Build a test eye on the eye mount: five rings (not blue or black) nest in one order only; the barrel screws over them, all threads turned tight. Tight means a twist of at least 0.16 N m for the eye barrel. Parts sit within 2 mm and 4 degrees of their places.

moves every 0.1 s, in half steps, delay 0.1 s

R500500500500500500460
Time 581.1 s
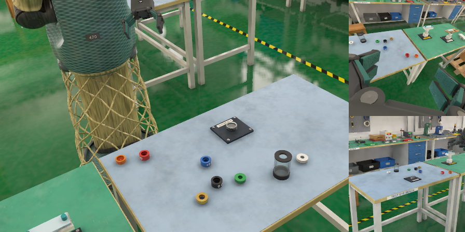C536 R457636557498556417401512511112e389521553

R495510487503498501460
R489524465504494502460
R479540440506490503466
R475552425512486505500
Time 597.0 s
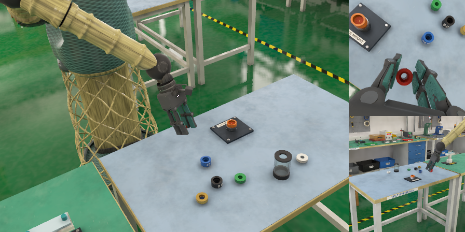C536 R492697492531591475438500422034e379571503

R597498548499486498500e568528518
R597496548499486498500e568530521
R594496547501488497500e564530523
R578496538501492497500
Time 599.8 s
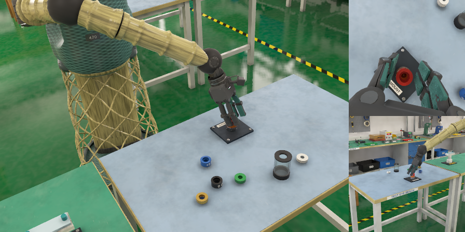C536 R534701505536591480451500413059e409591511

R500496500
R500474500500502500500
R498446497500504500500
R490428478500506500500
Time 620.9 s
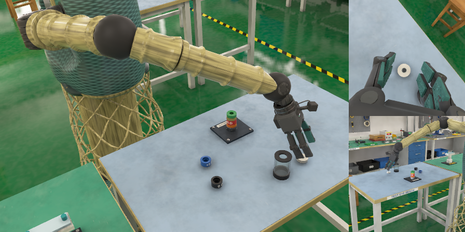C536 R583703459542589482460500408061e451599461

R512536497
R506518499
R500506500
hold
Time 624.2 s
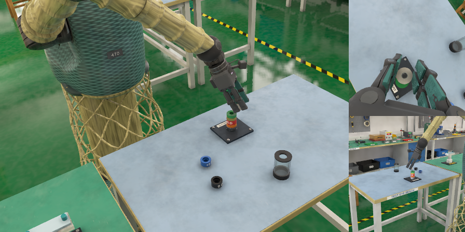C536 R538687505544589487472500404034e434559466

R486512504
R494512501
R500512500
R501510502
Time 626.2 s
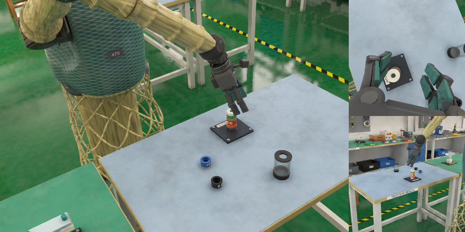C536 R538683499538592497494499400076e427561459

R520500458498448508500
R522504462498442508500
R522504457498440508500
R521504453496436509500
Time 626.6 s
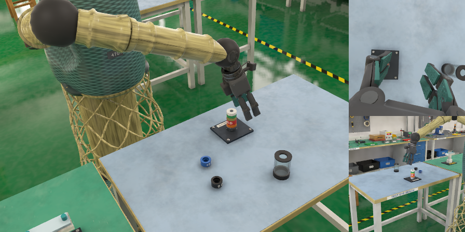C536 R542682490530595510532500405076e421582445

R521504453493428508500
R523506456491422508500
R524506454490422506500
R523506452489424504500
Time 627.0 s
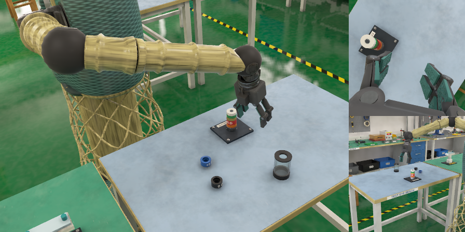C536 R547682479515597518577500436076e425597443

R523506452488422503500
R523506452488422503500
R523504452487422501500
R523506452487424498500
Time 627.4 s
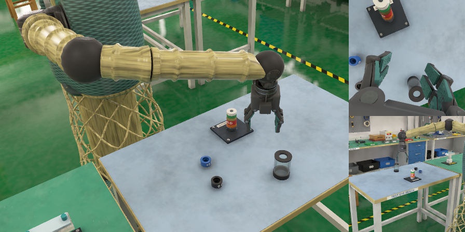C536 R552684468502599516600500490076e434605446

R523506452489428497500
R524506449488432495500
R525508451490432494500
R523510452490430494500
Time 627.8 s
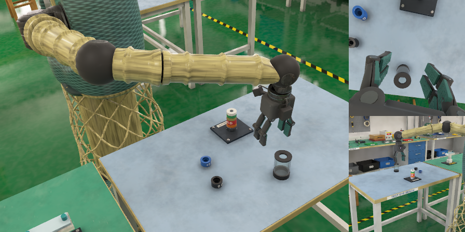C536 R557685457497600508590499545076e440610450

R525520451491420492500
R523524459493422492500
R512516477495456496500
R505504493496486498500
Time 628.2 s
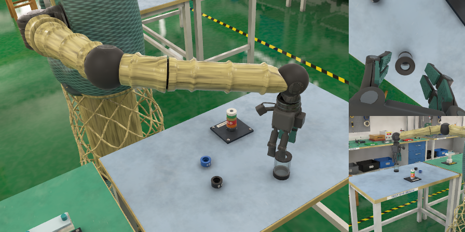C536 R562689447499600502551499586076e444615452

hold
hold
R501514502
R499532503
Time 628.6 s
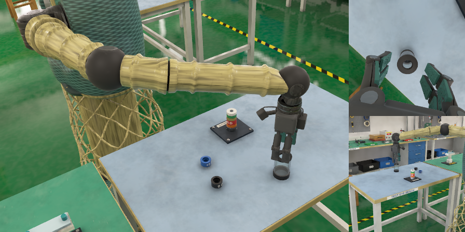C536 R562689446500600500545500589076e444615452

R499542505
R499544503
R499540503
R498528501
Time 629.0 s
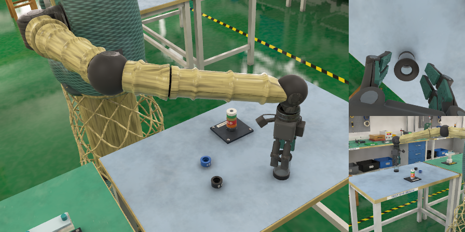C536 R562698446500600500546500589076e444620452

R500514500
hold
R501500502
hold
R500500500500500500465
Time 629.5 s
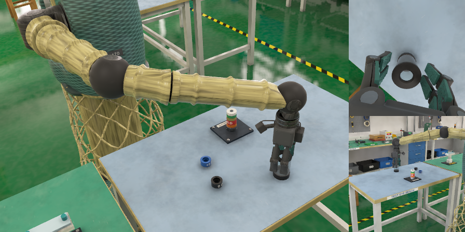C536 R562702446500600500546500589076e444622452

hold
hold
hold
hold
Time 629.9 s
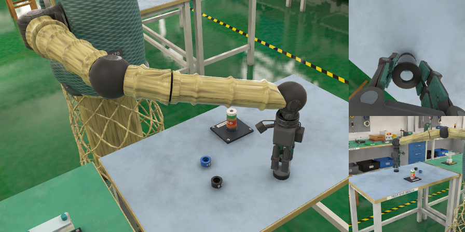C536 R562702446500600500546500589048e444622452

hold
R500494500
R499472503500500500504
R497444506
R492424526500494500500
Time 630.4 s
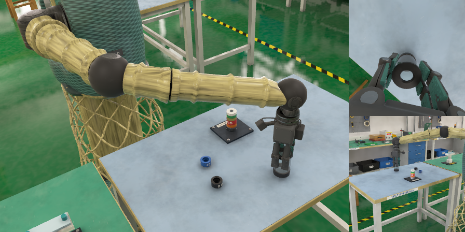C536 R562698447500600500546500589048e444621452

R483420547500486500500
R476434570500480500500
R470450584501478502500
R468464593501476502500e483462494
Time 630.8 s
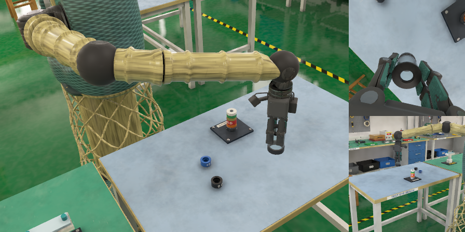C536 R558683459501600499535500594048e440610450

R467474598503474501500e485470495
R467476598503472501500e489474497
R466478596503472501500
R467476598501472502500
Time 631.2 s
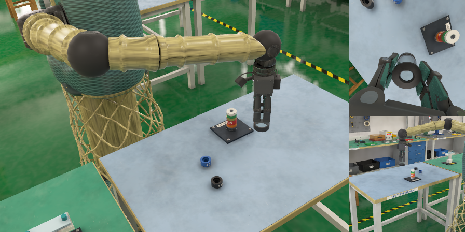C536 R550677480501600500516500599048e436602448

R465478599501472502500
R465482599501474502500
R468488593503476501500
R475504572503480501500
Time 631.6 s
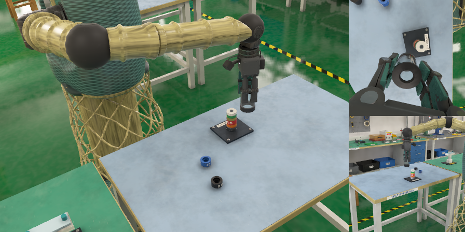C536 R543673501500600499495501600048e436597449

R484518548501484502500
R493516525500490500500
hold
hold
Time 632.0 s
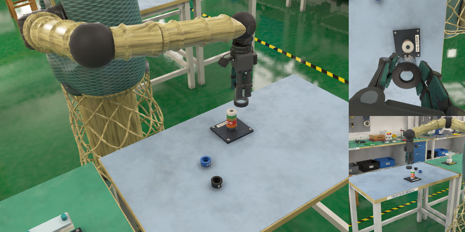C536 R540675510500600500485500599048e438598451

hold
R487500494
R473502490
R466504485
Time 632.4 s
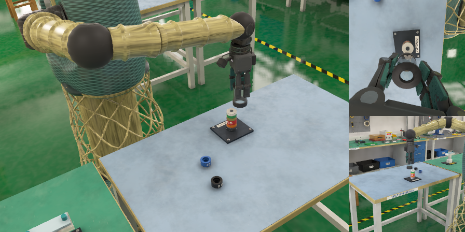C536 R538675509500600500485500599048e437598450

R466506485
R473510490501500502500
R483514494
R492518498
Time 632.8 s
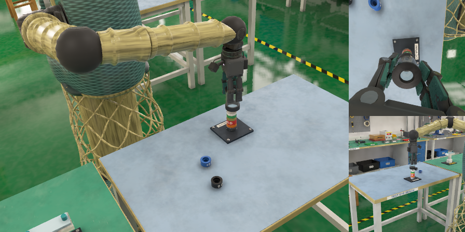C536 R531677507500600500486500599048e431598446

R498524501
R501534502
R500540500
R498544501
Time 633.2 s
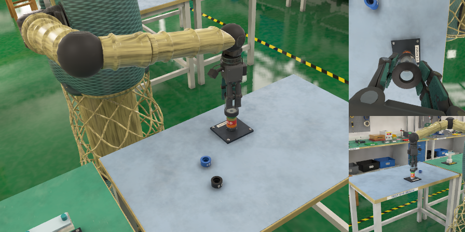C536 R531684506500600500486500599048e431601445

R498542501
R501536502
R501530502
R500522500
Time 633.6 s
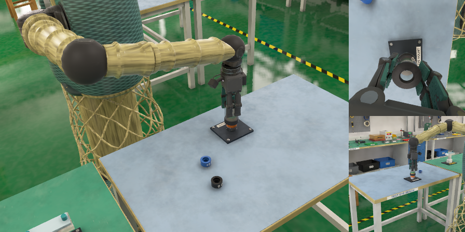C536 R531693507500600500485500599048e432606445

R499516498
R500514500
R500512500
R500510500
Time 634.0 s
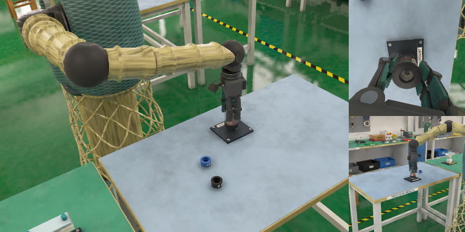C536 R531697506500600500485500599048e433608445

R498508501
R498504501
hold
R498502501
hold
R498502501500506500500
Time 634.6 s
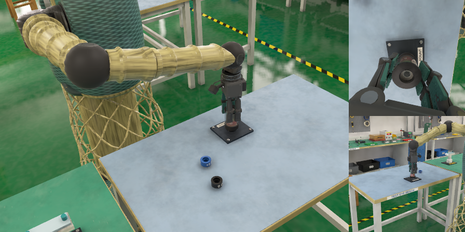C536 R531698506500600500486500599048e433609445

R498502501500542500500
R498502501500580500500
R499502503500596500500
R499502503500602500500
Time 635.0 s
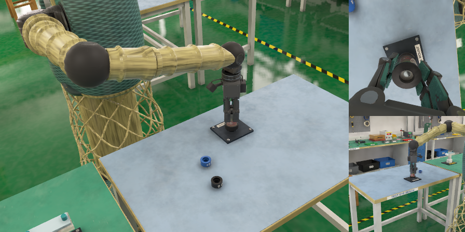C536 R531698507500600500517500599048e433608446

R499502503500604500500
R499502503498602501500e505494504
R501502502498600501500
R501502502501602502500
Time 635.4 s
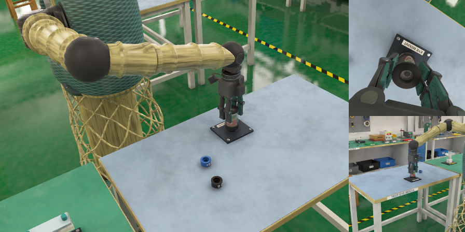C536 R531698507501600500581500558048e434605446

R501502502501602502500
R501502502499602503500
R501502502499602503500
R503502501499602503500
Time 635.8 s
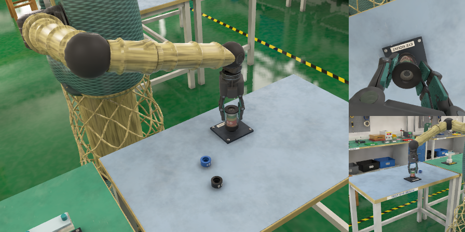C536 R532698507501600500599499484048e435602448

R503502501499602503500
R502502499501602502500
R502502499501602502500
R502502499501602502500
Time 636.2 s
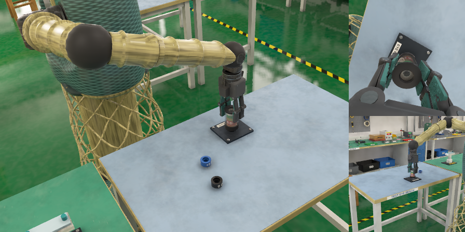C536 R532698507500600499558499419048e436597450

R502502499501602502500
R502502499500602500500
R502502499500602500500
R501502497500602500500
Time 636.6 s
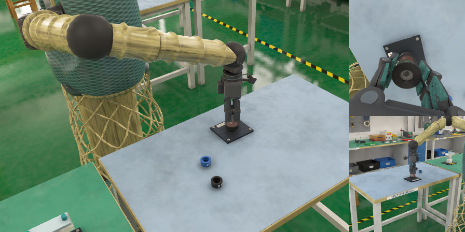C536 R532698507500600500484500401048e438592452

R501502497500602500500
R501502497500602500500e509464520
R499502498500602500500
R499502498498602501500
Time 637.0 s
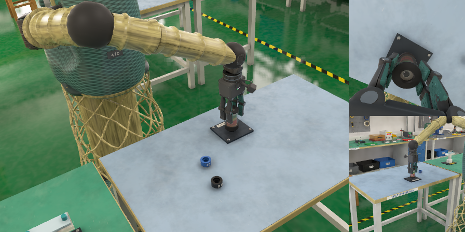C536 R532698506500600500419500442048e439585455

R499502498499602503500
R498502497499602503500
R498502497499602503500
R498502497499598503500
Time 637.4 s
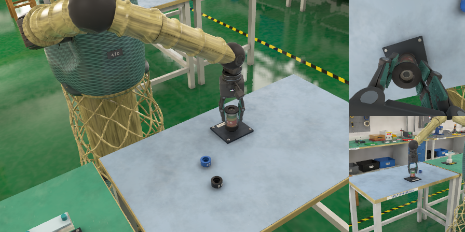C536 R532698506501600501401501516048e441577460

R498502497499564503500
hold
hold
hold
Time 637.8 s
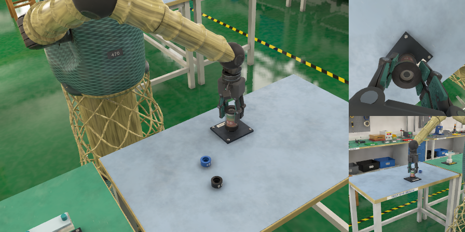C536 R532698506501600500420500560048e443571465

R499502498501500502515
hold
R499502498
hold
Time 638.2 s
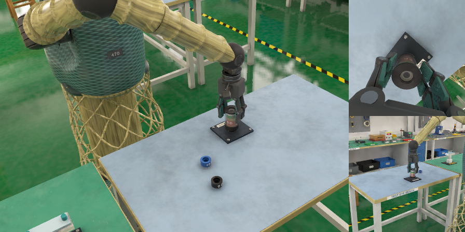C536 R531699506500600500420500560063e443572465

R500500500500480500500
R502500499500438500500
R503500501500408500500
R503500501500400500500
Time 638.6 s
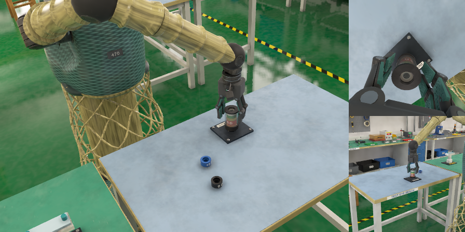C536 R531699506500600500409500541063e442575463

R501500502500398500500
R502500503502398499500
R501500502502398499500
R502500499500398500500
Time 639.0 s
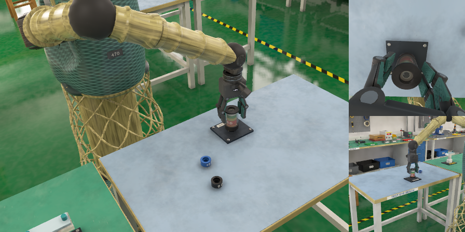C536 R532699506499600500406500465063e440583457

R502500503500398500500
R500500504502400499500
R499500503502400499500
R498502501502398499500
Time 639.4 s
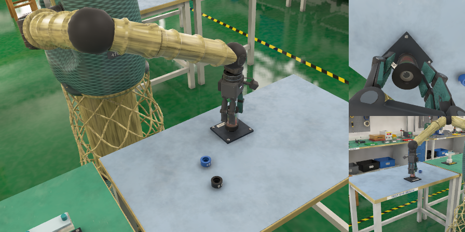C536 R532698507499600500458500409063e438591453

R499500503499398498500
R502500503499398498500
R499500503500398500500
R498500501500398500500
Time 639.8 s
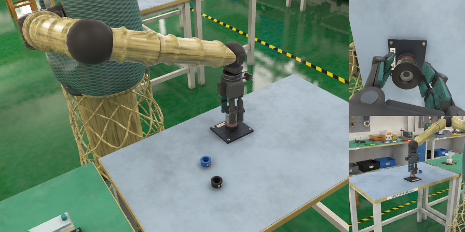C536 R532699507500600500535500406063e437596450

R498500501502398499500
R498500501500400500500
R498500501500400500500
R498500501500398500500
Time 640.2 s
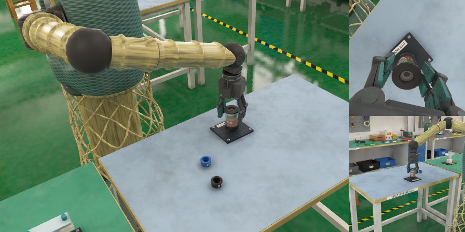C536 R532699507500600500591500458063e436601449

R497500499500398500500
R497500499500398500500
R500500500500398500500
R500500500500398500500
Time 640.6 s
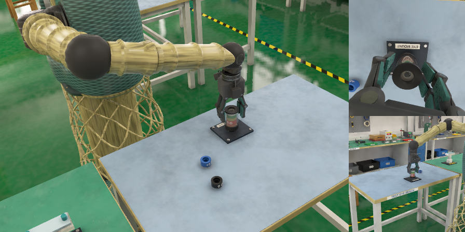C536 R531699507500600500594500535063e435604447

R499500498500398500500e493522492
R499500498500400500500
R499500498502400499500
R502498499502402499500
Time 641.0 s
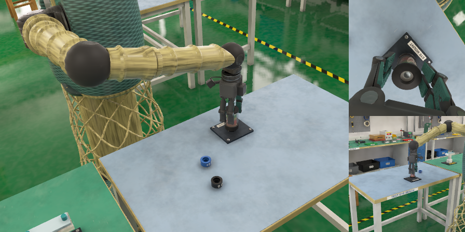C536 R531699507500600500542500591063e434608446

R500500500500418500500
R499502498500456500500
hold
R500500500
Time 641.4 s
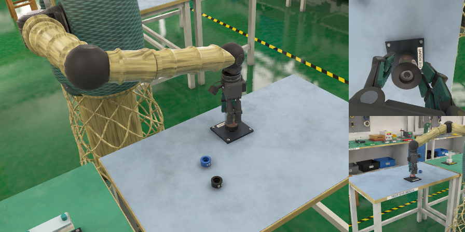C536 R531699506500600500485500599063e433610445

hold
R500498500498500501478
hold
hold
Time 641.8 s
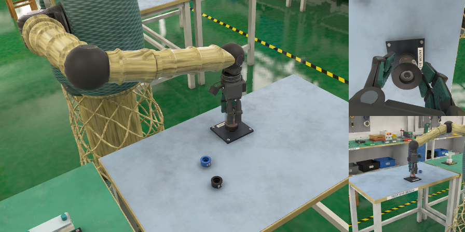C536 R531699506500600500485500599061e433610445

hold
R500502500500516500500
R500502500500556500500
R500502500500588500500
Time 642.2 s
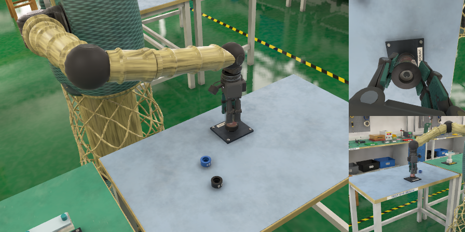C536 R531698507500600500490500599048e433610445

R500502500500598500500
R500502500498602501500
R500502500498604501500
R500502500498604501500e505492504
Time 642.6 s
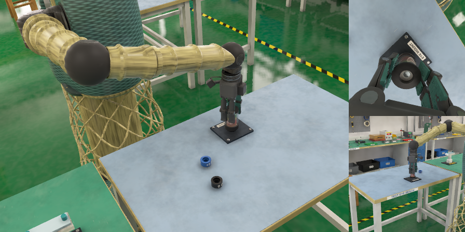C536 R531698507500600500557500582048e434607446

R500502500498602501500
R500502500499602503500
R500502500499602503500
R500502500499602503500
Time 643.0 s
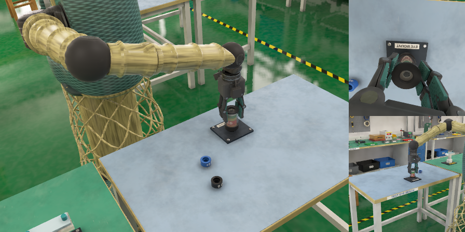C536 R532699507501600500598499517048e434604447

R500502500499602503500
R500502500499604503500
R500502500499604503500
R500502500501602502500
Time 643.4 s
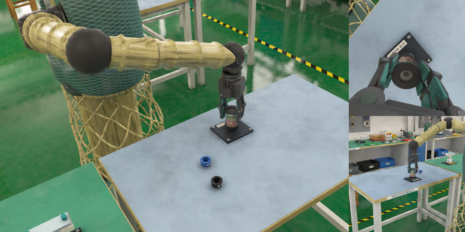C536 R532699507501600499582499442048e436600449

R500502500501602502500
R500502500501602502500
R500502500501602502500
R500502500501602502500
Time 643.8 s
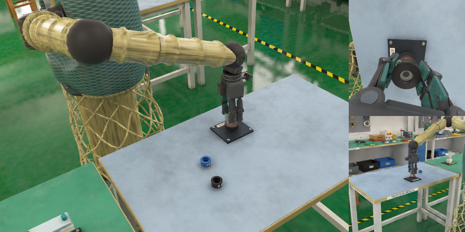C536 R532699507500600499517499401048e437595451

R500502500501600502500
R500502500500602500500
R500502500500602500500
R499502498500602500500
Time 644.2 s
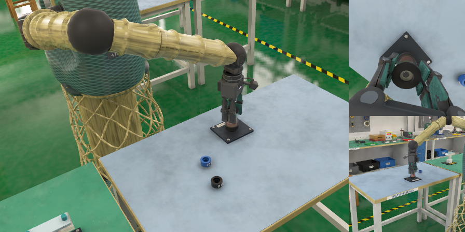C536 R532699506499600500442500419048e439589454

R499502498500602500500
R499502498500602500500
R499502498498602501500
R499502498498602501500
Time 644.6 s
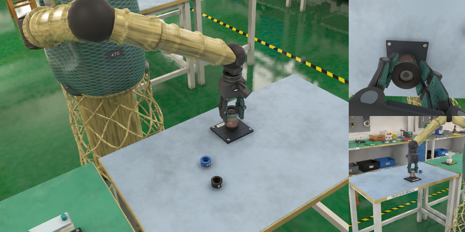C536 R532699506500600501401500483048e440583457

R499502498498602501500
R499502498498588501500
R499502498498550501500
hold
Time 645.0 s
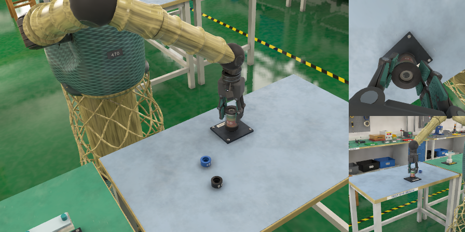C536 R531699506501600501416500554048e442574463

hold
R501502497501498502515
hold
hold
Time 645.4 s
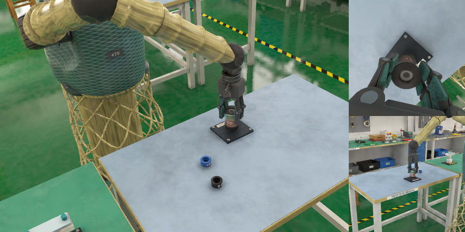C536 R531699506500600500420500560048e442574464

R500500500500500500500
R501498502500498500500
R501498502500468500500
R502500499500426500500
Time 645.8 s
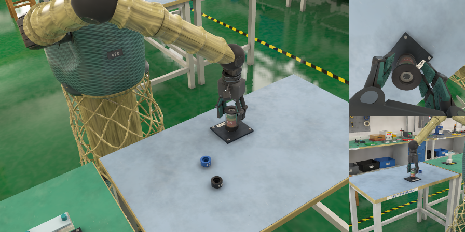C536 R531699506500600501420500560063e442574463

R502502499500404500500
R502500499500400500500
R502500503499398498500
R502500503502398499500
